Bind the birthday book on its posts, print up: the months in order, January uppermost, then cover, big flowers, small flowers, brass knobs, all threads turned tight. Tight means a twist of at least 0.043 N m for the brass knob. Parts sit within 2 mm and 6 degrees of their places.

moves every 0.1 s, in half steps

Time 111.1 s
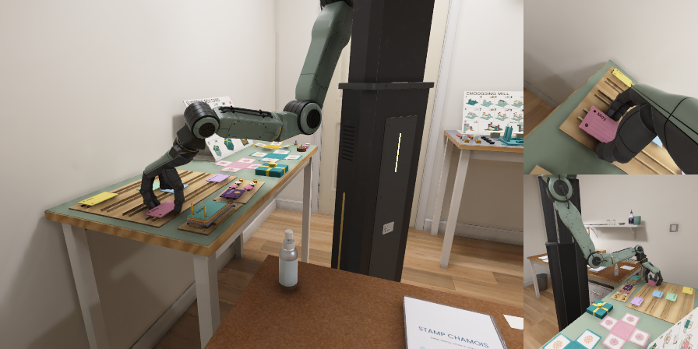C517 R433580440501600500407500536058t520517649i531594650m508595650r487548580e530527485

Rt500502500i500499500m500499500
Rt500505500i500496500m500495500
hold
Rt500505500i500495500m500495500
Rt500499500m500501500
Rt500501500i500501500m500499500
Rt500505500i500499500m500498500r500500499
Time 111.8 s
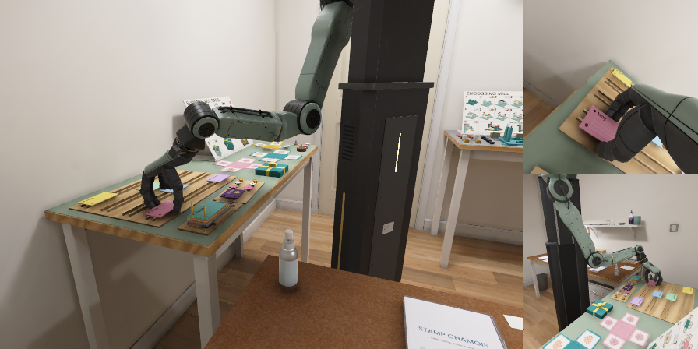C517 R432580440501600500407500537054t520518649i531592650m508592650r487548580e530527485

Rt500509499i500497500m500496499r500500497
R503502501t500511499i500495500m500495499r500500496
R502488499
R502470499t500510499i499494499m499493499r500500497
R509450496t501510499r500500497
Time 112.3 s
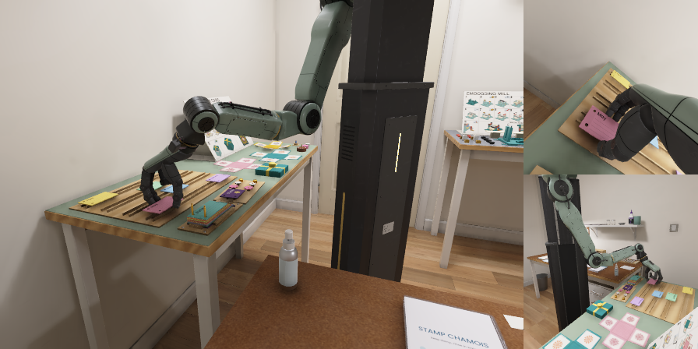C517 R433576439501600500407501536051t519521649i531591650m508591650r487548575e530527485

R522442493r500500497
R545450484r500501497
R568464475500502500500m500495499r500501497
R583478470
R588486469r500501497
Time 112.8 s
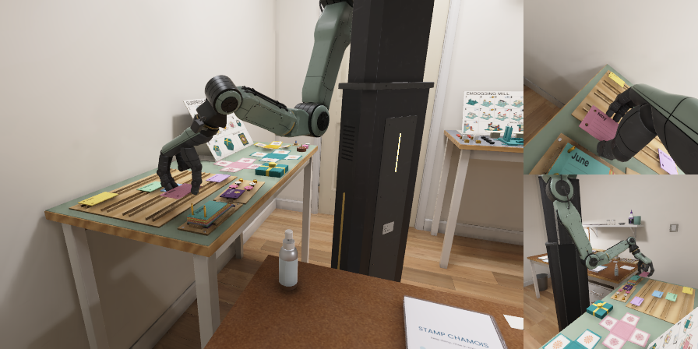C517 R447565434500600500407500537051t520520649i530591650m508591650r487549571e536529486

R583490470
R576496473499500498500
R551510482r500502499
R525522490
R509518496
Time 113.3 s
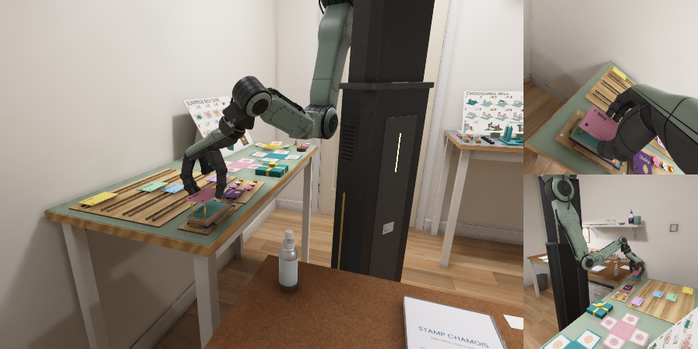C517 R464566428500600500407500537051t520520649i530591650m508591650r487552568e544531487

R502508499
hold
hold
R503502501501500497500
R504504502502498496500
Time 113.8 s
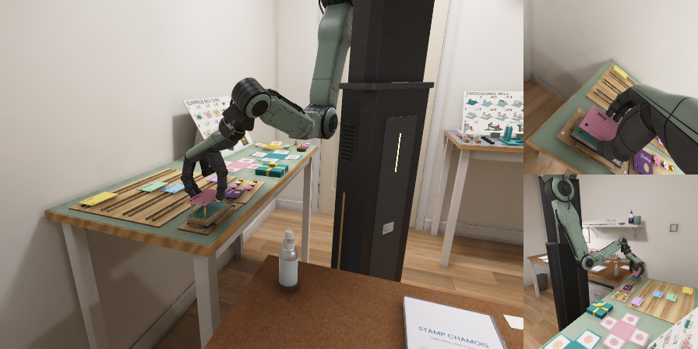C517 R464567428502600500407501537051t520520649i530591650m508591650r487552568e544531487

R503508501
R500512500
R500514500t500511499
R501514502
R500508500
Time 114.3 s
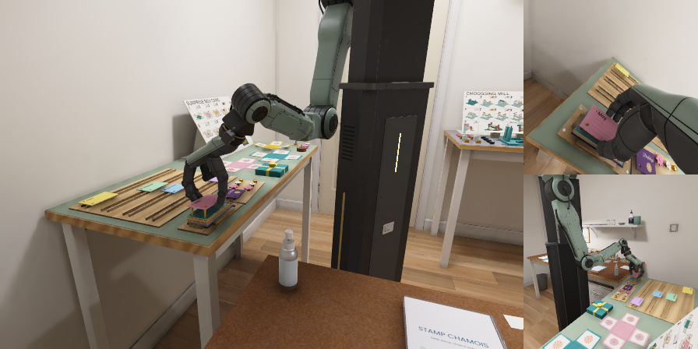C517 R464570429503600501407502536051t520520649i530591650m508591650r487552568e544531488

hold
R500500500
hold
R500502500
R500510500
R500518500
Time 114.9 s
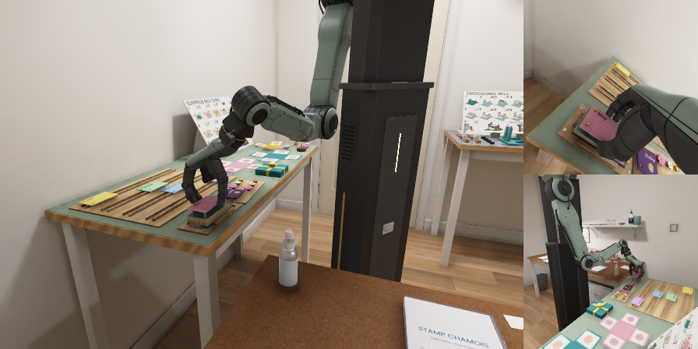C517 R464572429502600501407502536051t520520649i530591650m508591650r487552568e544531488

R501522502
R501520502
R500512500
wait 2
Rt500508499i500497500m500496499
Rt500503500i500499500m500499500
Rt500499500i500501500m500501500
hold
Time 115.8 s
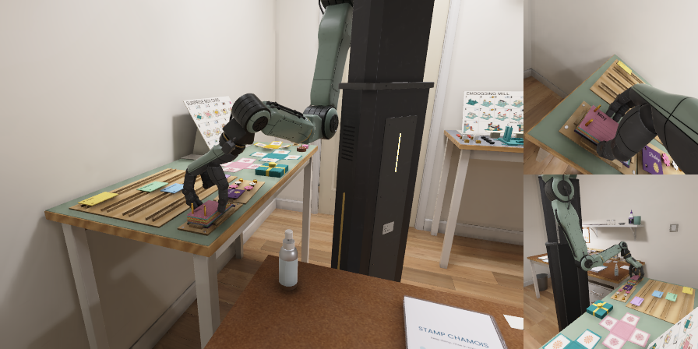C517 R464575429502600501407502536054t519519649i530592650m508592650r487552568e545531488

Rt500499500i500501500m500501500
Rt500499500i500501500m500501500
Rt500497500i500503500m500503500
hold
Ri500501500r500499502
Rt500500499r500498506
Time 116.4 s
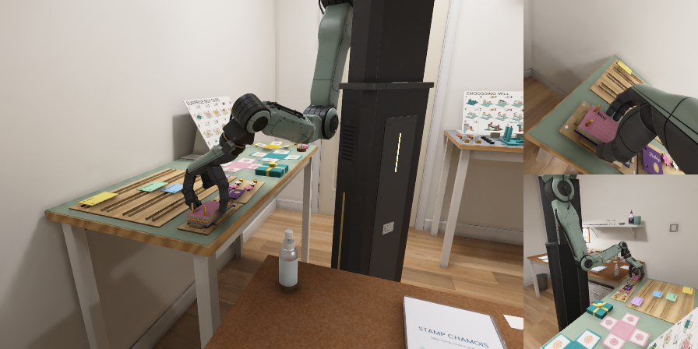C517 R464575429502600501407502536060t519516649i530595650m508595650r487551569e545531488

R500496500t500501500r500499506
R500480500t500501500r500499507
R498460501i500501500r500499506
R486446505r500498505
R467442513
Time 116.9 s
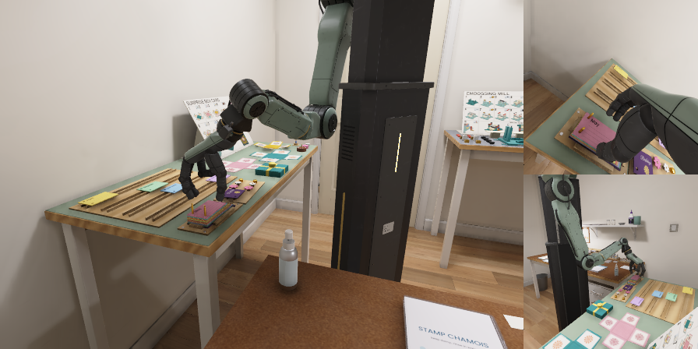C517 R463567429502600501407502536059t519517649i530595650m508595650r487549578e543531487

R438462523
R410486532
R399500537
R397500537
R397500537499500503500
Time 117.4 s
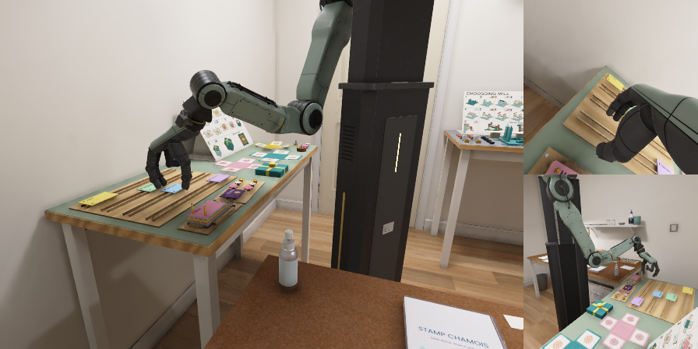C517 R440563437503600501407503536059t519517649i530595650m508595650r487548579e531527484

R398502538
R398502538
R397502537
R397502537498502504500
R398502538
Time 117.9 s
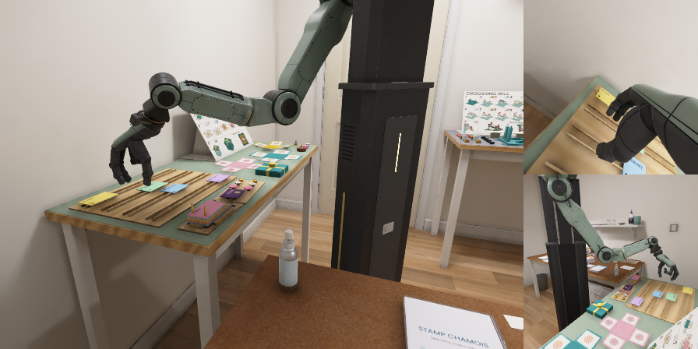C517 R408563448502600500407502537059t519517649i530595650m508595650r487548579e513519483

R398502538
R398502535
R406502533
R417504530
R436510524
